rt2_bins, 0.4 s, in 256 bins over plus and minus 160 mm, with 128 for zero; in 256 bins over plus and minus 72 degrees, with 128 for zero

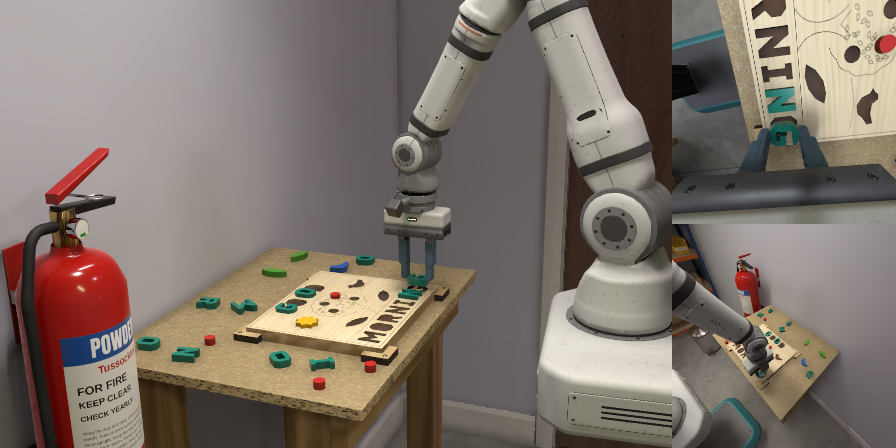R 411 -132 52, 0 0 -100, 99 -14 0, 35. Base. Camera 92 1282 579, 30 -91 -29, -95 -31 -3

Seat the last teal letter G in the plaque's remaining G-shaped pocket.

0 128 129 124 128 128 130 255 128 128 128
